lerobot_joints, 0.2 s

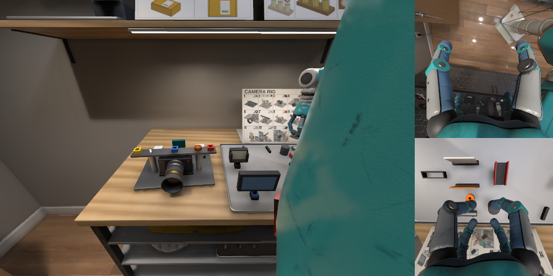R joints -39 68 28 76 80 -86 -26, 103 -732 128, -10 10 -99, 98 -16 -12, 39, tips 0 -26 123, 26 0 123, 0 26 123, -27 0 123. L joints 157 90 -122 91 -52 116 -63, 323 425 627, 0 0 -100, 0 -100 0, 126, tips 0 73 123, 73 0 123, 0 -73 123, -73 0 123. Torso joints 663. Base. Head -55 28. Camera 127 -75 385, 51 -72 -47, -82 -57 0
{"right_j1.pos": -38.6, "right_j2.pos": 68.4, "right_j3.pos": 28.3, "right_j4.pos": 76.2, "right_j5.pos": 80.0, "right_j6.pos": -85.8, "right_j7.pos": -25.6, "right_grip.pos": 31, "right_thumb_x.pos": 0.0, "right_thumb_y.pos": -26.4, "right_thumb_z.pos": 123.0, "right_index_x.pos": 26.3, "right_index_y.pos": 0.0, "right_index_z.pos": 122.9, "right_middle_x.pos": 0.0, "right_middle_y.pos": 26.2, "right_middle_z.pos": 123.0, "right_ring_x.pos": -27.0, "right_ring_y.pos": 0.0, "right_ring_z.pos": 123.1, "left_j1.pos": 156.7, "left_j2.pos": 89.9, "left_j3.pos": -121.7, "left_j4.pos": 90.6, "left_j5.pos": -52.5, "left_j6.pos": 115.6, "left_j7.pos": -62.9, "left_grip.pos": 100, "left_thumb_x.pos": 0.0, "left_thumb_y.pos": 72.7, "left_thumb_z.pos": 123.1, "left_index_x.pos": 72.8, "left_index_y.pos": 0.0, "left_index_z.pos": 123.1, "left_middle_x.pos": 0.0, "left_middle_y.pos": -72.8, "left_middle_z.pos": 123.1, "left_ring_x.pos": -72.8, "left_ring_y.pos": 0.0, "left_ring_z.pos": 123.1, "t1.pos": 662.8, "forward.pos": 0.0, "left.pos": 0.0, "turn_left.pos": 0.0, "pan.pos": -55.0, "tilt.pos": 28.1}

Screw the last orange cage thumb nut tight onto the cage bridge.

{"right_j1.pos": -34.9, "right_j2.pos": 66.3, "right_j3.pos": 23.7, "right_j4.pos": 67.4, "right_j5.pos": 76.1, "right_j6.pos": -80.1, "right_j7.pos": -34.5, "right_grip.pos": 31, "right_thumb_x.pos": 0.0, "right_thumb_y.pos": -26.6, "right_thumb_z.pos": 123.2, "right_index_x.pos": 25.9, "right_index_y.pos": 0.0, "right_index_z.pos": 122.9, "right_middle_x.pos": 0.0, "right_middle_y.pos": 26.0, "right_middle_z.pos": 123.1, "right_ring_x.pos": -27.5, "right_ring_y.pos": 0.0, "right_ring_z.pos": 122.8, "left_j1.pos": 156.7, "left_j2.pos": 89.9, "left_j3.pos": -121.8, "left_j4.pos": 90.6, "left_j5.pos": -52.5, "left_j6.pos": 115.6, "left_j7.pos": -62.9, "left_grip.pos": 100, "left_thumb_x.pos": 0.0, "left_thumb_y.pos": 72.7, "left_thumb_z.pos": 123.1, "left_index_x.pos": 72.8, "left_index_y.pos": 0.0, "left_index_z.pos": 123.1, "left_middle_x.pos": 0.0, "left_middle_y.pos": -72.8, "left_middle_z.pos": 123.1, "left_ring_x.pos": -72.8, "left_ring_y.pos": 0.0, "left_ring_z.pos": 123.1, "t1.pos": 662.8, "forward.pos": 0.2, "left.pos": -0.1, "turn_left.pos": 0.0, "pan.pos": -55.0, "tilt.pos": 28.1}
